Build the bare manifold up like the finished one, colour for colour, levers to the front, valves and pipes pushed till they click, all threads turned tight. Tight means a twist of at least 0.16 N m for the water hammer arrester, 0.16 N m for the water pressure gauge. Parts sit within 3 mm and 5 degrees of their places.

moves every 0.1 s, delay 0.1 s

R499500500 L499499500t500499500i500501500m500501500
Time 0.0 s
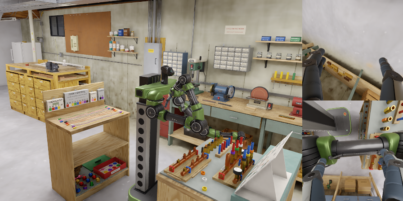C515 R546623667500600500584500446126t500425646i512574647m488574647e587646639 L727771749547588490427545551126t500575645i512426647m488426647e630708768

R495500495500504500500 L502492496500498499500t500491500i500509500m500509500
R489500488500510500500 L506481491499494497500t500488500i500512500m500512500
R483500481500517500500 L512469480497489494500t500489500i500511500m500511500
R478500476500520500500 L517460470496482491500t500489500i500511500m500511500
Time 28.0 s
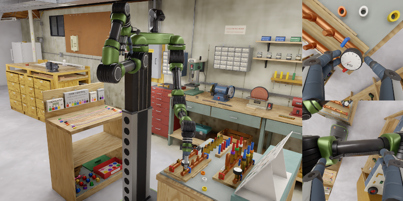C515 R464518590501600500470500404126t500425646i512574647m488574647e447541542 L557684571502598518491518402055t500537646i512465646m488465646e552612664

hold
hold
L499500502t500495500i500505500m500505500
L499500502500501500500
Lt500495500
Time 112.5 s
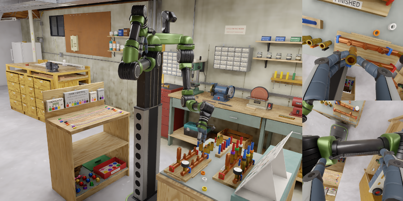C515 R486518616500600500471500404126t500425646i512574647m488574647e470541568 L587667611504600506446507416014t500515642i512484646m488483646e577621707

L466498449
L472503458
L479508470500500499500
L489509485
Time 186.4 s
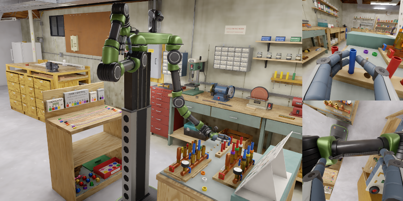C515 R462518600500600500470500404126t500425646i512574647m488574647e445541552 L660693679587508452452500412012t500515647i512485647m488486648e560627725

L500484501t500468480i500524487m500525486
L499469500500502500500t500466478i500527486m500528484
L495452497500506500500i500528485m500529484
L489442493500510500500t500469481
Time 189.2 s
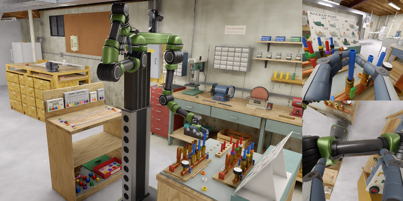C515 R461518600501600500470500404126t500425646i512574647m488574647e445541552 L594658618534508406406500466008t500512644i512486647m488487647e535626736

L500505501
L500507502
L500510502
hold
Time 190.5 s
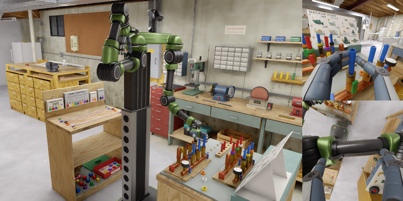C515 R461518601501600500470500404126t500425646i512574647m488574647e445541552 L594665618534504406406503466008t500512644i512486646m488487647e538627734

L499508502
L500497501
L500495501
hold
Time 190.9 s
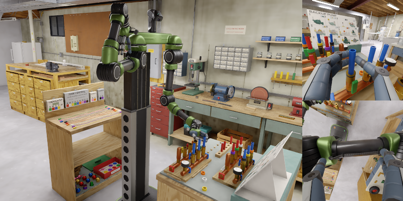C515 R461518601501600500470500404126t500425646i512574647m488574647e445541552 L594665618534506406406502466008t500512644i512486647m488486647e538627734

hold
hold
hold
L500498501t500475486i500521490m500522489
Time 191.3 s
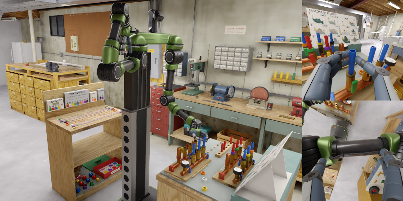C515 R462518600500600500470501404126t500425646i512574647m488574647e445541552 L594665618534507406406502466008t500512644i512486647m488486647e537627735

L500499501t500491496i500508497m500508497
Lt500501500i500499500m500499500
L500496502t500502500i500498500m500498500
L500485502500498500500t500503500i500497500m500497500
L501472503500496500500t500504500i500496500m500497500
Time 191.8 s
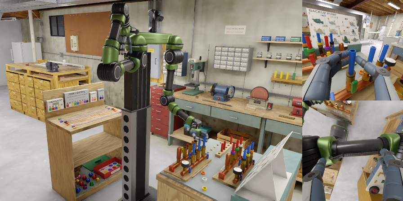C515 R462518600500600500470500404126t500425646i512574647m488574647e445541552 L594665618534507406406502466013t500514644i512484647m488484647e537627735

L507461508500491500500t500507501i500495500m500495500
L515458516500487500500t500507501
L527474527499484500500t500504501i500498500
L536496535499483501500
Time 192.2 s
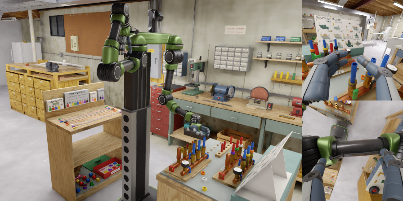C515 R461518600500600500470501404126t500425646i512574647m488574647e445541552 L597653620542507410409502458023t500520645i512479647m488480647e533626740

L541517539499483501500
L542525538500482500500
L541530538500482500500
L541530538500482500500
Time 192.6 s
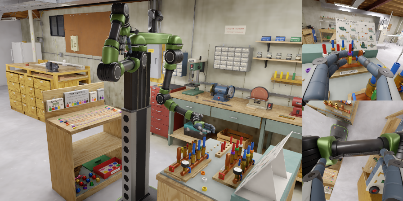C515 R461518600501600500470500404126t500425646i512574647m488574647e445541552 L611655632559507420420501441026t500522646i512479647m488479647e529625740

L540530538499482501500
L540530538500482501500
L539533536500482501500
L535538533500483500500
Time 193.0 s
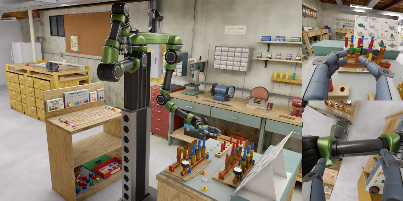C515 R461518600501600500470501404126t500425646i512574647m488574647e445541552 L626666644575507434434500425026t500522646i512479647m488479647e529626736

L526546524500485500500
L516552516500488500500
L507550508500492501500
L503542504
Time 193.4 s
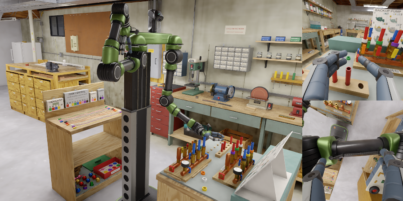C515 R462518600501600500470500404126t500425646i512574647m488574647e445541552 L637681653586507449448500414026t500522646i512479647m488479647e536627731

L500528502
L500515501
L499505501
L499501501
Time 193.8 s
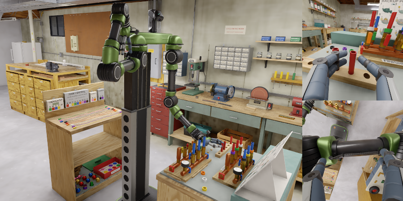C515 R462518600501600500470501404126t500425646i512574647m488574647e445541552 L638693654587507452452500413026t500522646i512479647m488479647e544628727

hold
hold
hold
L501500501t500495500i500506500m500507500
L502501500
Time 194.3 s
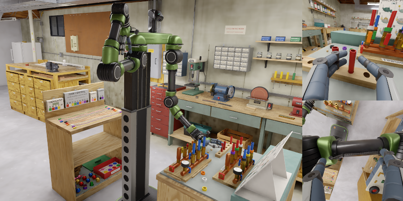C515 R461518600501600500470500404126t500425646i512574647m488574647e445541552 L637693654587508452452500413026t500522646i512479647m488479647e544628726

L502501500t500495500i500506500
Lt500495500i500506500m500507499
Lt500495500i500506500m500507499
Lt500499500i500506500m500502500
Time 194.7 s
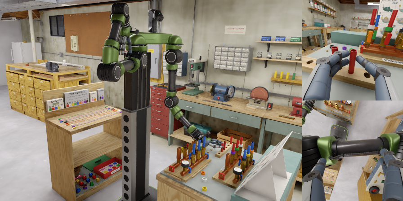C515 R462518600501600500470500404126t500425646i512574647m488574647e445541552 L638693654587508452452500413014t500517646i512485647m488485647e545628726

Lt500493497i500506498m500506498
L500497501t500479489i500515492m500516492
L500484501t500468480i500524486m500526486
L500469501500502500500t500466479i500527485m500528485
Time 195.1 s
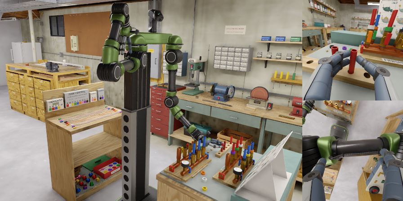C515 R461518600501600500470500404126t500425646i512574647m488574647e445541552 L638693654587508452452500413010t500515645i512488647m488487647e545628726

L495451499500508500500t500468480
L489442496500514500500t500470482i500528485m500529485
L477443490500519500500
L465452483500521500500
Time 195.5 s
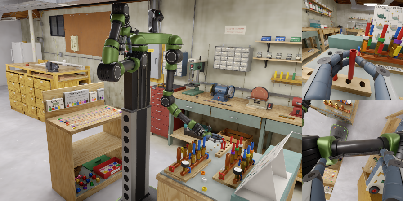C515 R462518600500600500470501404126t500425646i512574647m488574647e445541552 L637682653585508447447500415008t500513644i512487647m488487647e536627731

L455465476500522500500
L449475471500522500500
L445482469499522500500
L444485468499522500500
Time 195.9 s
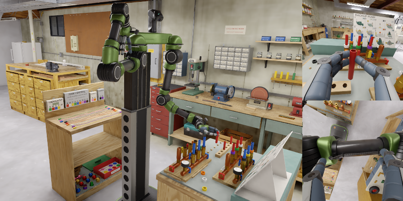C515 R461518600501600500470501404126t500425646i512574647m488574647e445541552 L622665645567509426426500433008t500513644i512487647m488487647e528626735

L443486468499522499500
L444486469499522500500
L444486469499522500500
L444486468500522500500
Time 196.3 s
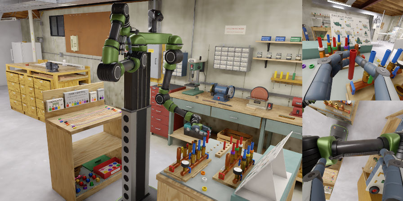C515 R461518600500600500470500404126t500425646i512574647m488574647e445541552 L601660634546508411411500454008t500513644i512487647m488487647e527625740

L444485467500522500500
L444485467500522500500
L445486467499522500500
L446489469499521500500
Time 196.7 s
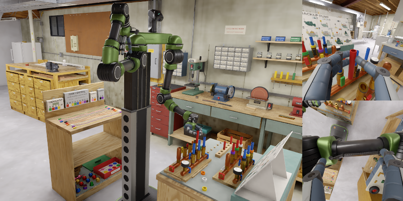C515 R462518600500600500470500404126t500425646i512574647m488574647e445541552 L581655622522509403402500478008t500513644i512487647m488487647e531625742

L456499475499519500500
L469511483500515500500
L484514491
L493510497500504500500
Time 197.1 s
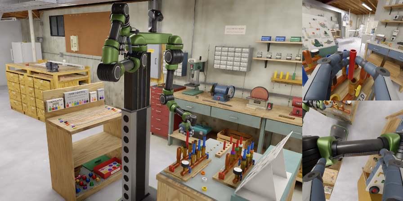C515 R461518600501600500470500404126t500425646i512574647m488574647e445541552 L564654613499508400400500501008t500513644i512487647m488487647e537626739

L499504500
hold
Lt500470483m500529484
hold
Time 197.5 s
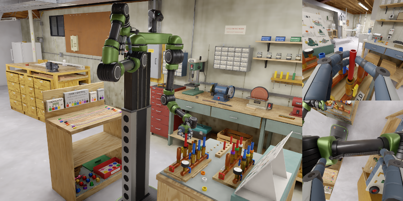C515 R462518600500600500470500404126t500425646i512574647m488574647e445541552 L562657612496508400400500504008t500513644i512487647m488487647e539627737

hold
L500501502499500500500
L499503502
L499504502
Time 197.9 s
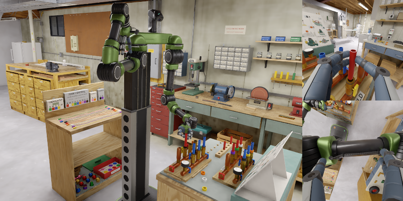C515 R461518600501600500470500404126t500425646i512574647m488574647e445541552 L562657612496508400400500504008t500513644i512487647m488487647e539627737

L499504502
L500507502
L500510502
L500508501
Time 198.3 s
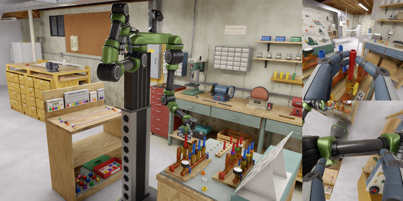C515 R461518600501600500470500404126t500425646i512574647m488574647e445541552 L562660613496507400400500504008t500513644i512487647m488487647e539627737

hold
hold
Lt500471483i500529484m500529483
hold
L500501502
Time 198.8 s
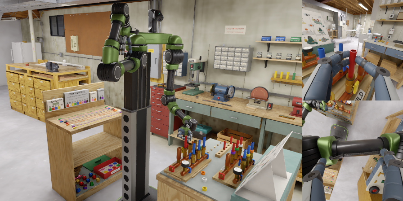C515 R462518600501600500470500404126t500425646i512574647m488574647e445541552 L562661612496507400400500504008t500513644i512487647m488487647e539627736

L500508502
L500516502
L500521502
L500522503
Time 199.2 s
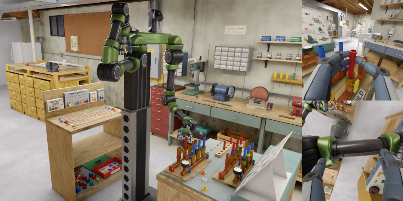C515 R461518600501600500470500404126t500425646i512574647m488574647e445541552 L562664612496507400400500504008t500513644i512487647m488487647e540627735

L499520504
Lt500469481i500527486m500527486
L499507503
L500497502
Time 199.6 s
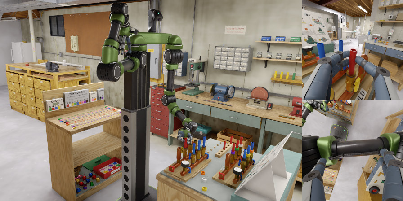C515 R461518601501600500470500404126t500425646i512574647m488574647e445541552 L562665612496504400400501504008t500513644i512487647m488488646e541627733

L500495501
L500495501
hold
hold
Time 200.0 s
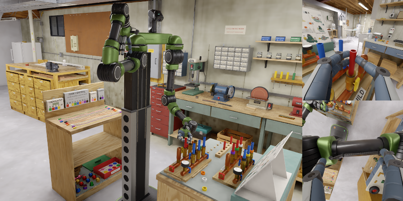C515 R462518600500600501470501404126t500425646i512574647m488574647e445541552 L562665612496508400400500504008t500513644i512487647m488487647e540627735

hold
L500498502t500476487i500521490m500522490
Lt500491496i500508497m500508497
Lt500501500i500499500m500499500
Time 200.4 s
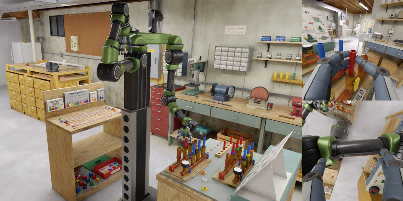C515 R461518600501600500470500404126t500425646i512574647m488574647e445541552 L562665612496508400400500504009t500513644i512487647m488487647e540627735

L500495502t500502500i500498500m500498500
L500483502499499500500t500503500i500497500m500497500
L501470504500496500500t500503500i500496500m500496500
L509458510500493500500t500506501i500494500m500494500
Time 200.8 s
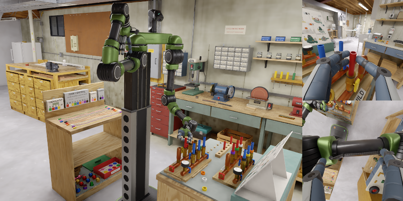C515 R461518600500600500470500404126t500425646i512574647m488574647e445541552 L562663612496507400400500504014t500516644i512485647m488485647e540627736

L519454519500489500500t500506501
L532466530500487500500t500503501
L541484538500486500500
L547502543499486500500
